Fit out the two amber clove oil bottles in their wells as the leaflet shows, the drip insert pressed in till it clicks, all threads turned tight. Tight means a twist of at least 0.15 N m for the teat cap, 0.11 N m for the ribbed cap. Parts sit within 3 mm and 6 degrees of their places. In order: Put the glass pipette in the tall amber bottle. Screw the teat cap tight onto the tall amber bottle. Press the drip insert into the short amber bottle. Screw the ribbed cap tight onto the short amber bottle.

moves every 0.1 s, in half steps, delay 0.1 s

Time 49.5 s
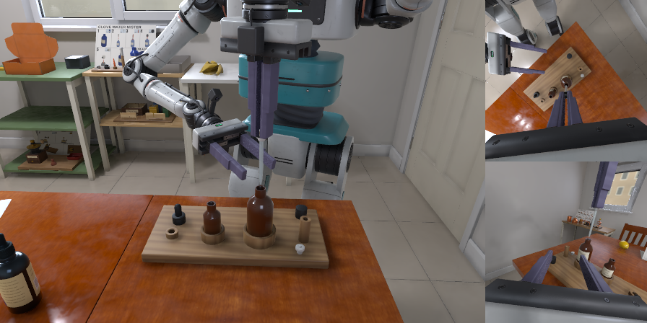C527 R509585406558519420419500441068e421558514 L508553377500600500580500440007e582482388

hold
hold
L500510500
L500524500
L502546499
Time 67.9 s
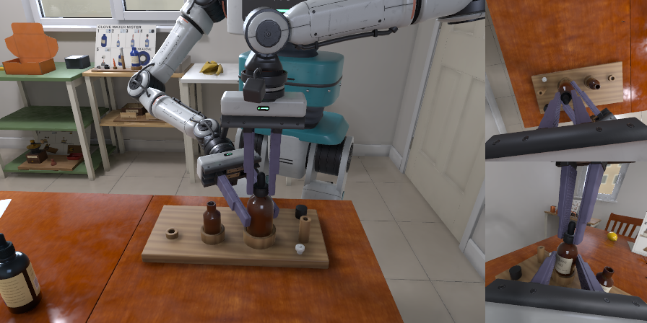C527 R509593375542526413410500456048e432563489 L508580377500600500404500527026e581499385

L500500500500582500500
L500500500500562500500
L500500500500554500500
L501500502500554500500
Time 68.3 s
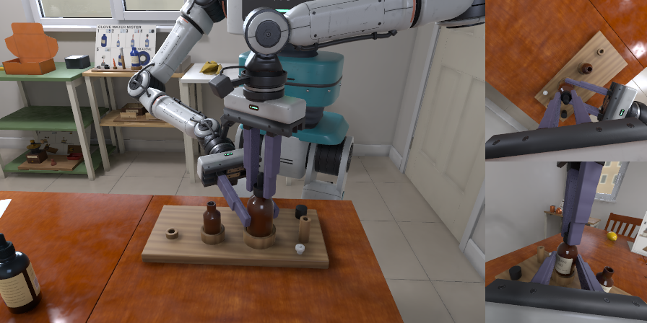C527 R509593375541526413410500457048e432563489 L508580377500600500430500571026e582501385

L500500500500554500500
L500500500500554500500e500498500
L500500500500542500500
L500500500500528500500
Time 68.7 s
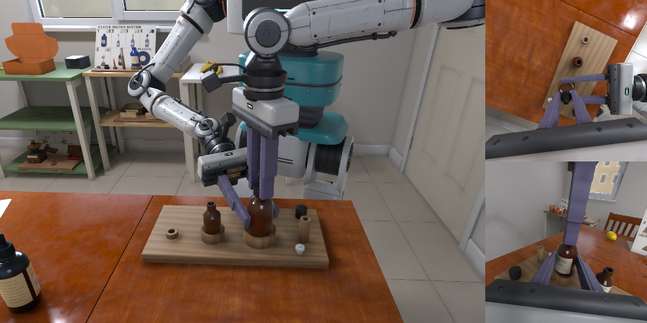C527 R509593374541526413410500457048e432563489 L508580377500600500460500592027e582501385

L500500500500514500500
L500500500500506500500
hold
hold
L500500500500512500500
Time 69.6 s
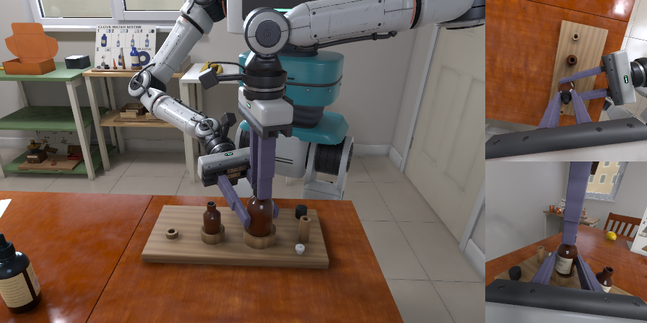C527 R509593375541526413409500458048e432563489 L508580377500600500475500597027e582501385

hold
hold
R500500500500498500512 L500500500500502500511
hold
hold
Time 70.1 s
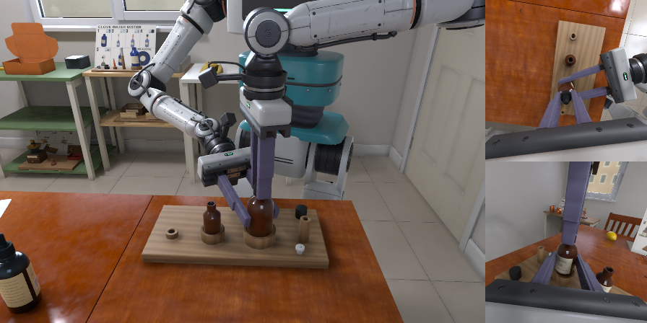C527 R509593375541526413410500457048e432563489 L508580377500600500477500597028e582501385

hold
hold
hold
hold
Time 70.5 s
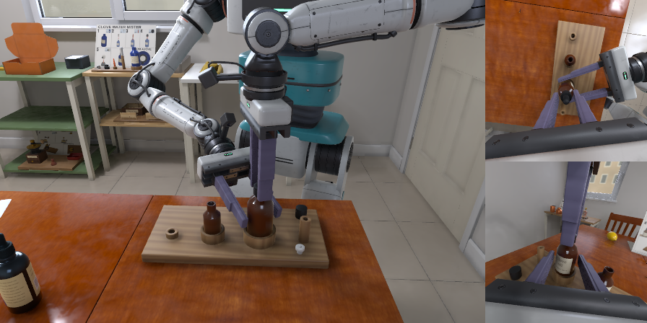C527 R509593375542526413410500457060e432563489 L508580377500600500478500598038e582501385

hold
R496496509 L501486502500490500500
R489492522 L506472503500478500500
R478488542 L519456510500460500500
R467486555 L533450514500444500500
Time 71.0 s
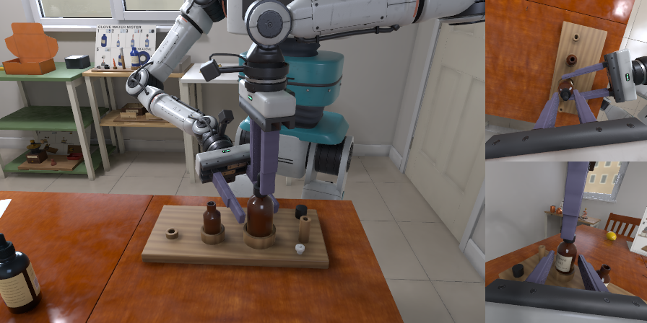C527 R506592380542526413410500457060e428561493 L510575378500600500462500592038e584498385

R453488560 L544466510500436500500e548474503
R443492554500502500500 L549492502500432500497e548484503
R435502540 L549524489502430499500e542504502
R436508524500504500500 L545550473502430499500e537522500
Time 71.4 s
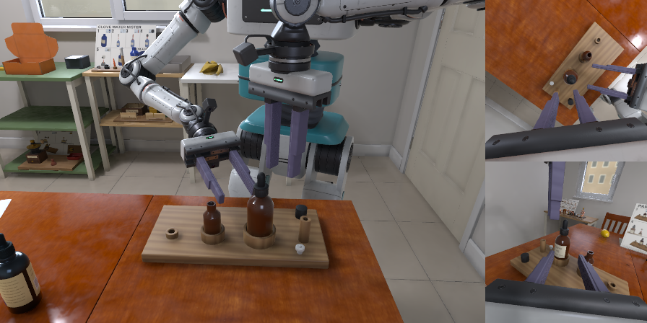C527 R494590391541527413409500458060e420557507 L520572378500600500422500562034e594495385

R449510512 L534574463500430500500e522530499
R468508504 L524586457500430500500
R484504500 L513588461500432500500
R495502498 L505582468500438500500
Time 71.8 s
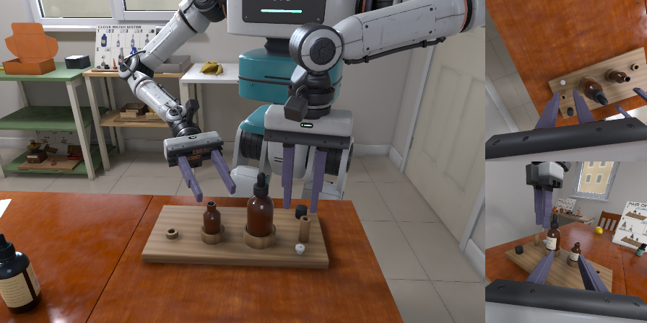C527 R486592393540527412409500459060e419555513 L526590370500600500401500514035e596503385

L500562479498454501500
L500538491498472501500
L501516497498486501500
hold
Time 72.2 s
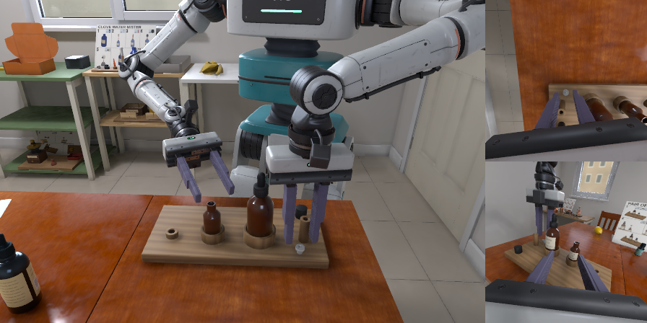C527 R486592393540527412409500459060e419555513 L526599367500600500401500489035e595508385

hold
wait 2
L500510500
L500520500
L500522500
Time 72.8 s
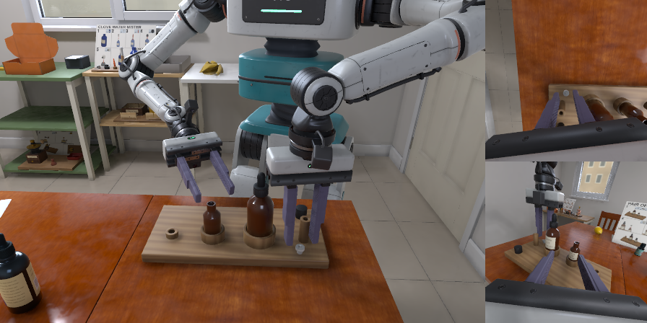C527 R486592393540527412409500459060e419555513 L526601367500600500401500489035e594509385

L500516500
L500510500
hold
hold
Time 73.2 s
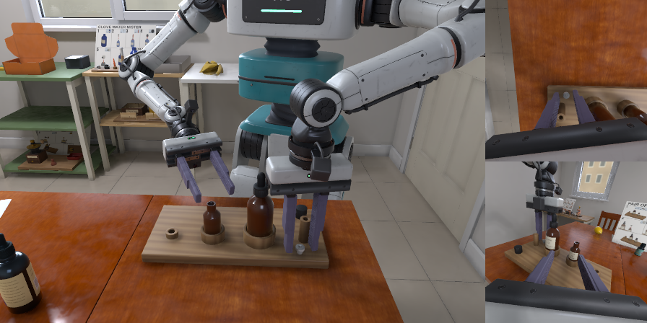C527 R486592393540527412409500459060e419555513 L526604367500600500401500489035e594510385

L500500500500500500466
hold
hold
hold
hold
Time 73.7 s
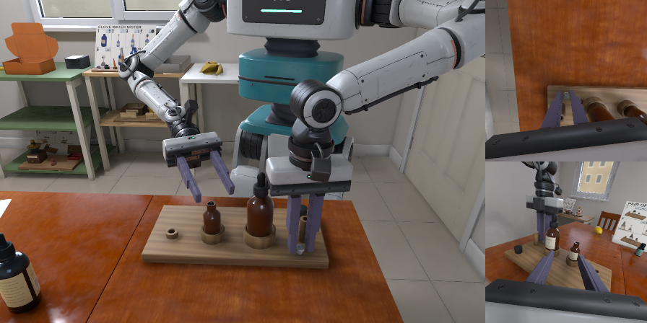C527 R486592393540527412409500459060e419555513 L526604367500600500401500489015e594510385

hold
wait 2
L498486501500490500500
L497470499500478500500
L488446495500462500500
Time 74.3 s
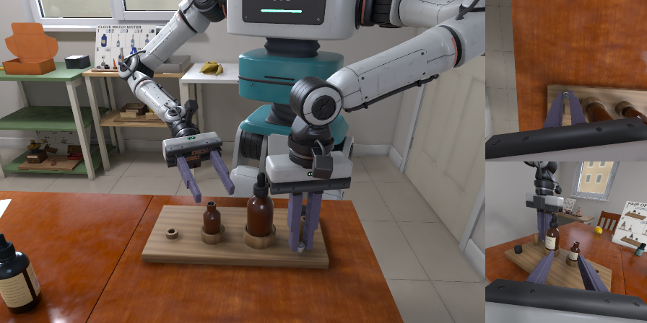C527 R486592393540527412409500459060e419555513 L525601367500600499402500481015e594509385

L476430490502444499500
L455424488502434499500
L435430490500432500500e443466500
L420446496500430500500e421474502
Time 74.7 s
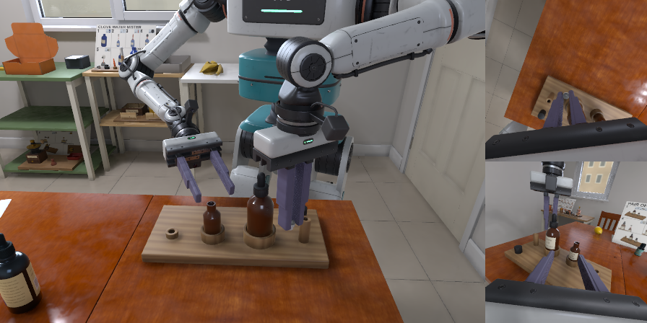C527 R486592393540527412409500459060e419555513 L516585364500600500421500438015e587502385

L409462505500430500500e414480509
L406480520498430501500e411490513
L409492534498430501500
L419506547498434501500
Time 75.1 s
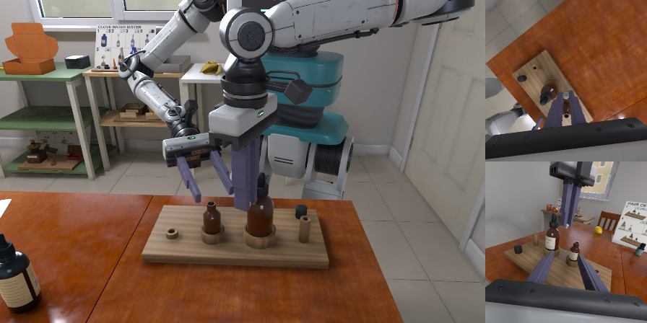C527 R486592393540527412409500459060e419555513 L499580367501600500458501409015e572499386

L432512551498438501500
L456512540498454501500
L476508527501470502500
L491504512501486502500
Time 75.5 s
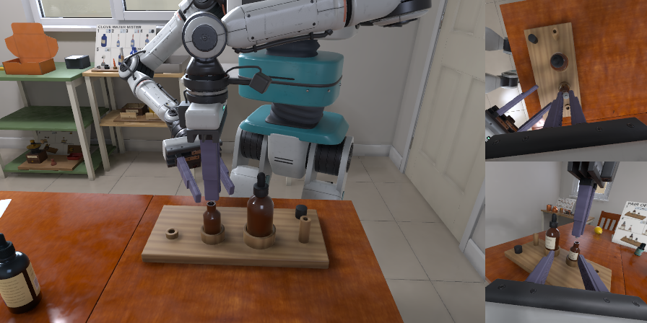C527 R486592393540527412409500459060e419555513 L486582378501600500499500400015e558501391

L497500504
L500500500500500500500
L500500500
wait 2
L500508500
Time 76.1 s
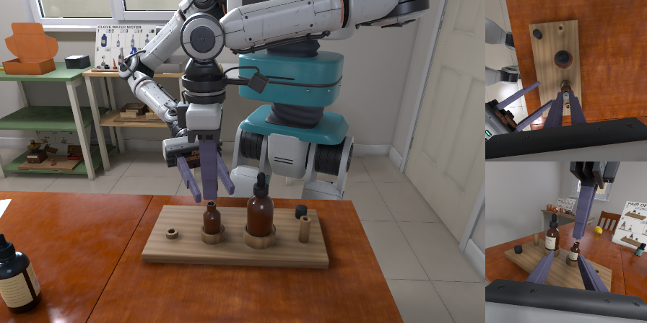C527 R486592393540527412409500459060e419555513 L485582378500600500501500400015e558501391

L500514500
L500518500
L500518500
L500516500
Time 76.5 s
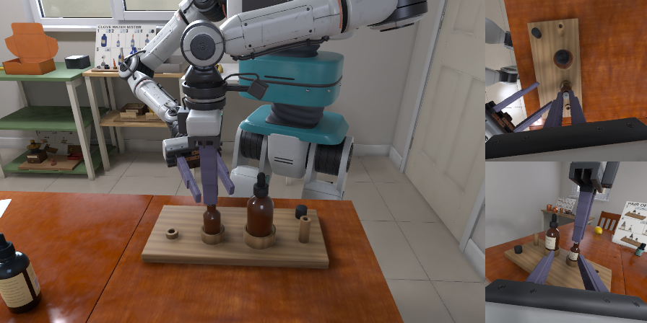C527 R486592393540527412409500459060e419555513 L485585378500600500500500400015e558502391

L500514500
L500512500
L500518500
L500522500
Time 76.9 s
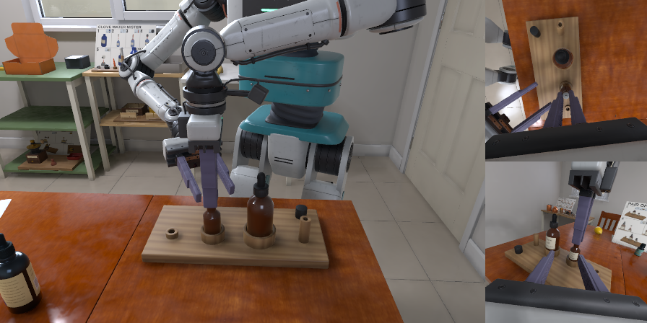C527 R486592393540527412409500459060e419555513 L485587378500600500501500400015e557503391

L501526502
hold
L501522502
L501514502
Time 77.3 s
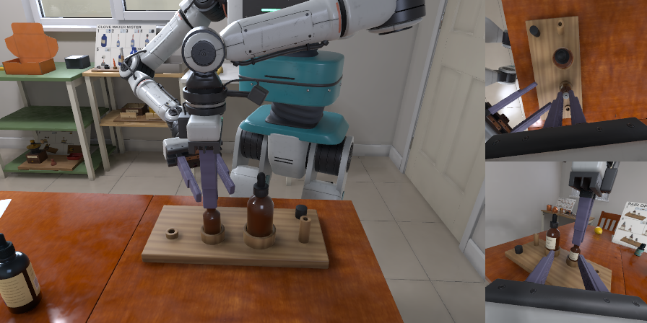C527 R486592393540526412409500459060e419555513 L485587378500600499501499400015e557503391

L501506502
L500502500
L500500500
hold
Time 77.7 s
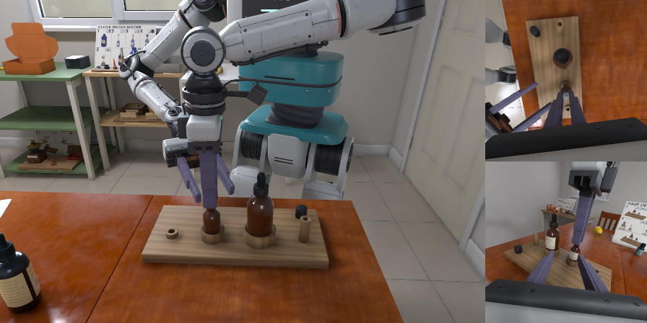C527 R486592393540527412409500459060e419556513 L485587378500600500500500400015e557503391

hold
hold
L502500499500500500511
hold
L500498500
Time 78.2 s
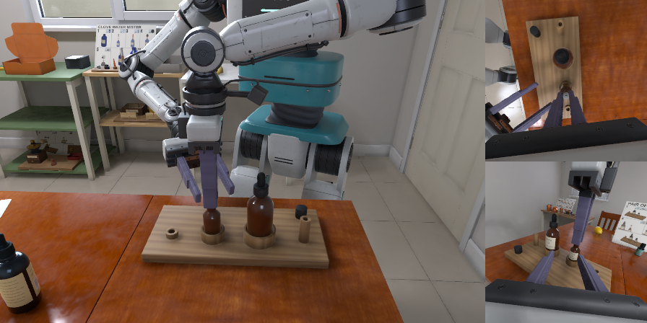C527 R486592393540527412409500459060e419555513 L485587378500600500500500400015e558503391

hold
hold
hold
L503488505500490500500
L509472513500478500500
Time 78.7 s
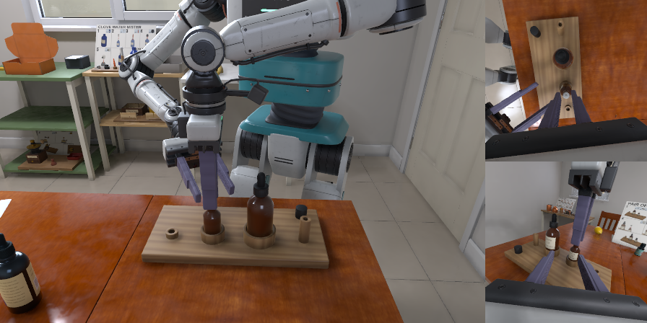C527 R486592393540527412409500459060e419555513 L485586378500600500501500400026e558502391

L528456530500460500500
L547450547500444500516
L568460556500434500500
L584478556502430499500
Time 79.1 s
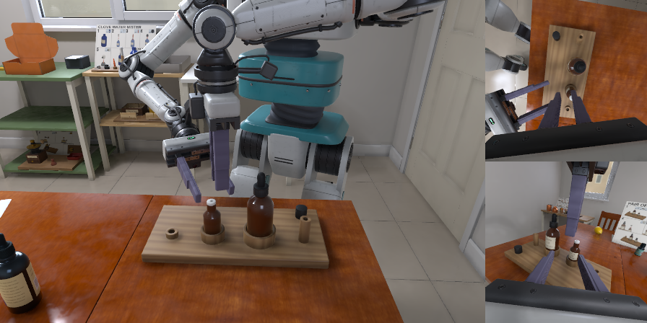C527 R486592393540527412409500459060e419555513 L493577386500600499535499406026e569494388

L594506546502430499500
L599530534502430499500e583488493
L595550523502428499500
L588562511502430499500
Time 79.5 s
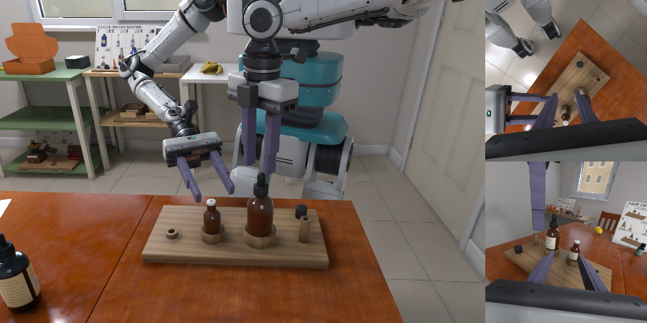C527 R486592393540527412409500459060e419556513 L513580395500600499578500437042e587491386

L576572501502432499500
L563572495502438499500
L543556495502454499500
L523536496500470500500
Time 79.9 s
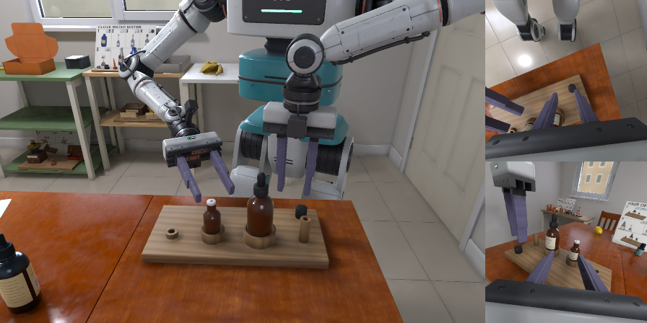C527 R486592393540527412409500459060e419555513 L529595395500600500598500481042e598498385

L508518498500486500500
L502506499
hold
hold
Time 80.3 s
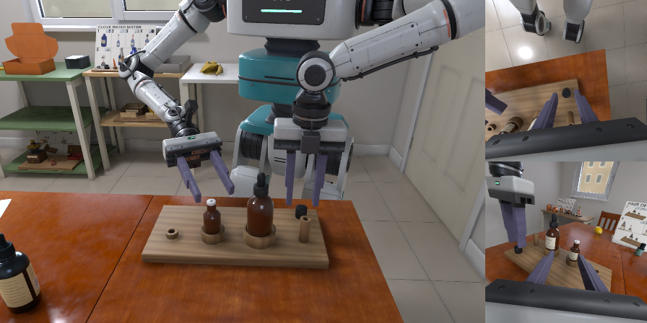C527 R486592393540527412409500459060e419555513 L531598394500600500600500490042e599499385

hold
L499506498
L499516498499500498500
L499526498
L502528499
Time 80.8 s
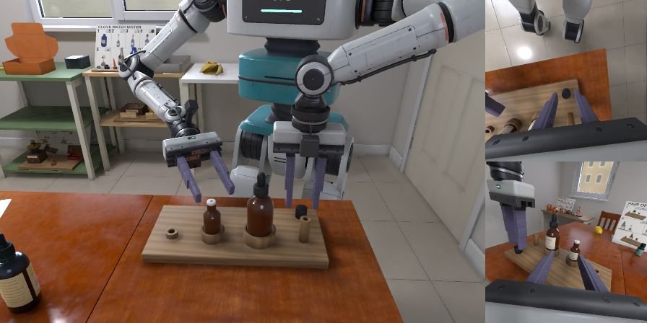C527 R486592393540527412409500459060e419555513 L530601394501600500600499490042e597501385

L502522499
L500514500
hold
hold
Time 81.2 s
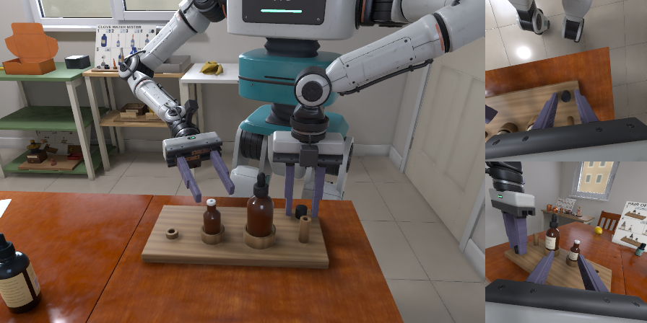C527 R486592393540527412409500459060e419555513 L531605394501600500600499490042e597503385

L500500500500500500460
L500500500500500500460
L500500500500500500460
hold
L500500500500500500466
hold
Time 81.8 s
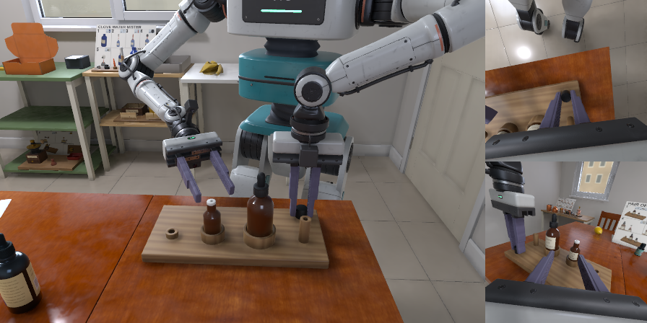C527 R486592393540527412409500459060e419555513 L531605394501600500600499490023e597503385

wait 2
L496488500501490502500
L488472500501476502500e498482501
L471450498500458500500e484472500
L455436497500442500500e466466501
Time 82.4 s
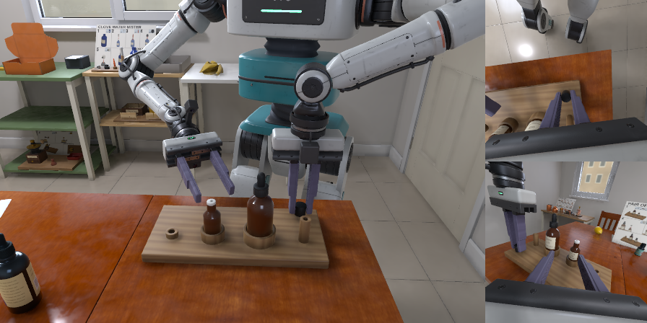C527 R486592393540527412409500459060e419556513 L530602394500600500600500499023e597501385

L441428492500432500500e457464501
R499500498500500500494 L430428489500428500500e446470502
R496502493 L421436482500428500500
R491506487 L416446476500428500500
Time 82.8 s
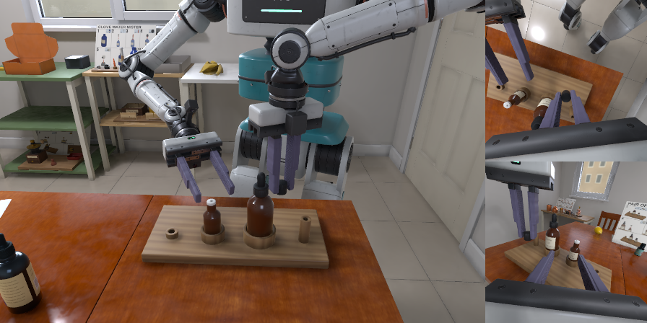C527 R486592393540527412409500459060e419555513 L517587392500600500589500546023e588494385

R487510473 L411460467500428500500
R487514459499502498500 L410476461500428500500
R497514454 L416496455500430500500
R506514453500500500500 L425510455498436501500
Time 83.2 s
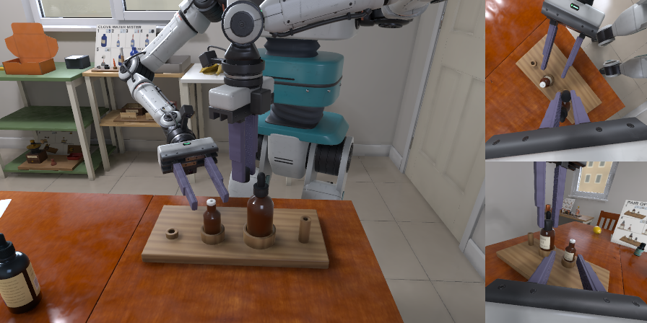C527 R484594387539526412409500459054e420557509 L498578386501600501551499586023e570492388

R510512460 L447518466497452504500
R510510469 L471518477497470504500
R511506478 L489510488498486501500
R509504484
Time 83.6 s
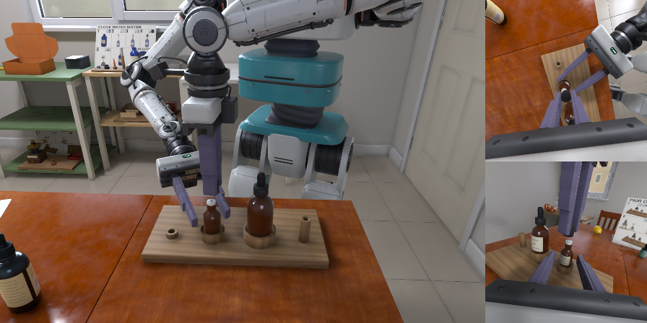C527 R486597377540526412409500459054e424560500 L486581378500600501515500599023e557496391

hold
hold
R500500500
hold
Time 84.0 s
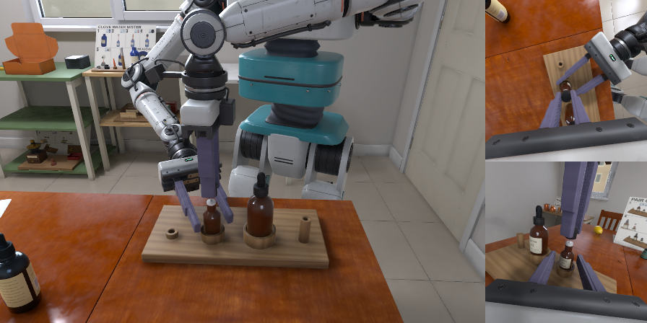C527 R486597376539526412409500459054e424560499 L485581378500600500515500599023e557496391

hold
L501508497
R497500499500500500460 L501518497
R497500499500500500460 L500524500
R497500499500500500460 L500526500
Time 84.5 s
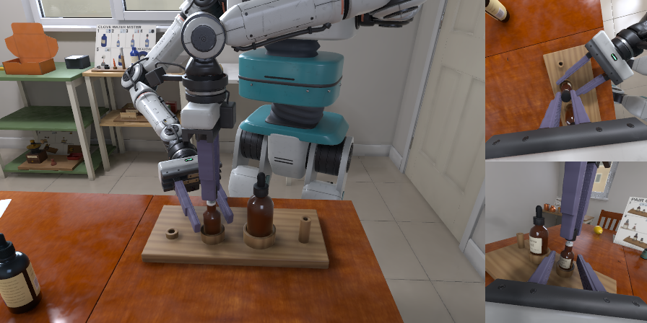C527 R486597376539526412409500459054e424560499 L485583378500600500515500599023e557498391

R500500500 L500522500
L500514500498502501500
R500500500500500500460 L500506500498514501500
L500502500500530500500
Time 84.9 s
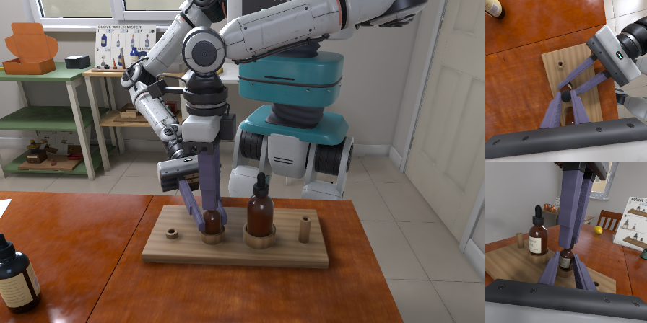C527 R486597376539526412409500459032e424560499 L485587378500600500517500599023e557500391

L500502500500548500500
L500502500500564500500
L500502500500582500500
L500502500500596500500
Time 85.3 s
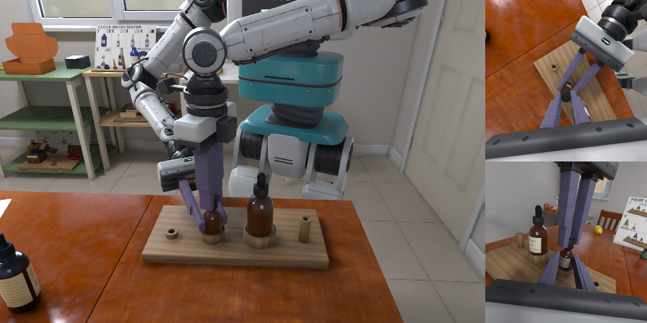C527 R486597376539526412409500459032e424560499 L485587378500600500555500584023e557501391

L500502500500604500500
L500502500500604500500
L500502500500604500500
L500502500500604500500
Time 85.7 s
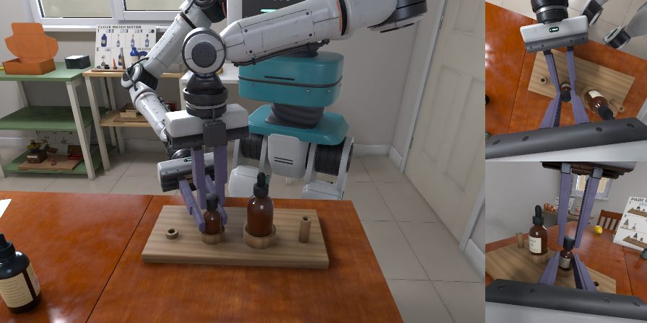C527 R486597376539526412409500459032e424560499 L485587378500600500598500521023e558503391

L500502500500604500500
L500502500500604500500
L500502500500604500500
L500502500500604500500
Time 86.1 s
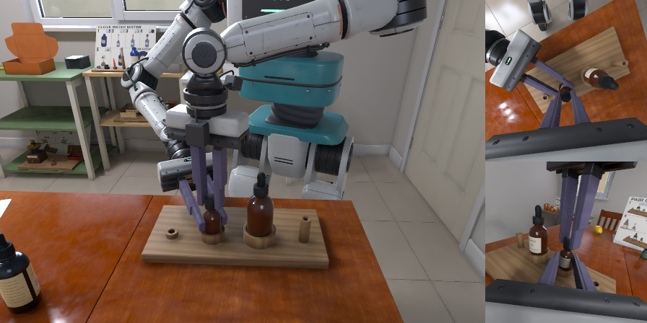C527 R486597376539526412409500459032e424560499 L485587378500600500589500454023e558504391

L500502500500604500500
L500502500500604500500e500502500
L500502500500604500500
L500502500499604498500
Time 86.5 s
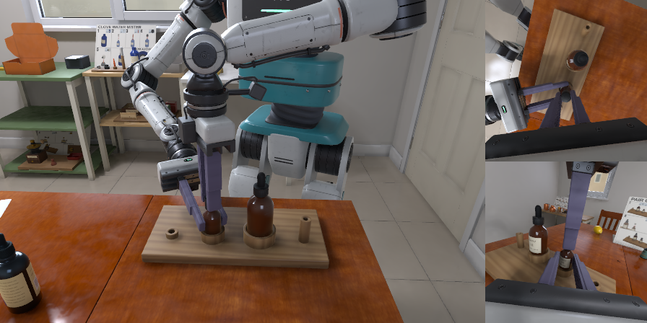C527 R486597376539526412409500459032e424560499 L485587378500600500520500402023e558505390

L500502500499604498500
L500502500500604500500
L500502500500604500500
L500502500500604500500
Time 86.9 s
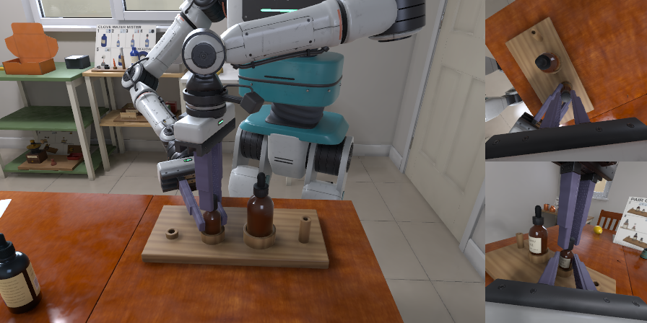C527 R486597376539526412409500459032e425560499 L485587378500600500445500417023e558506390

L500502500498604501500
L500500500498604501500
L500500500499604498500
L500500500499604498500
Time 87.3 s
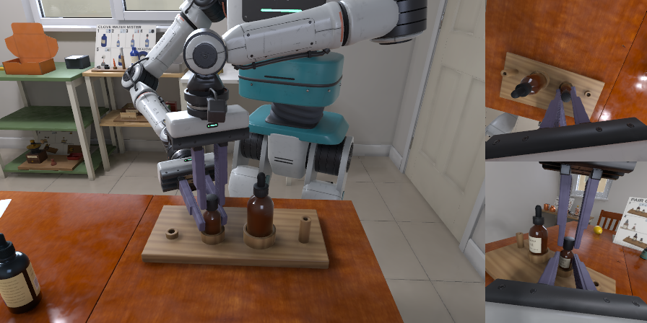C527 R486597376539526412409500459032e425560499 L485587378499600500404499471023e559507390

L500500500500604500500
L500500500500604500500
L500500500500604500500
L500500500498600501500
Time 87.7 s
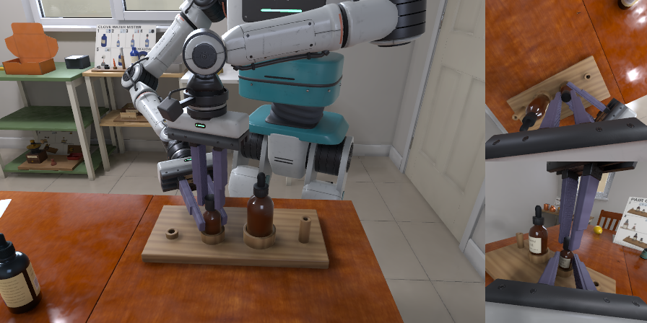C527 R486597376539526412409500459032e424560499 L485588378500600500417500556023e559508390

L500500500498582501500
L500500500500560500500
L500500500500540500500
L500500500500526500500
